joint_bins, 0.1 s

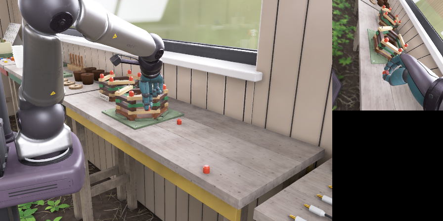R joints 78 38 100 121 -12 42 -49, 385 114 108, 0 1 -100, 31 95 1, 9, tips 16 39 124, 22 65 125, 4 61 125, -10 40 66, -22 39 60. Torso joints 516. Base. Camera 91 -819 422, 34 88 -32, 93 -36 -1

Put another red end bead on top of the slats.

120 120 131 126 132 125 137 0 128 128 128 128 128 128 128 128 128 128 128 128 128 128 128 128 128 128 128
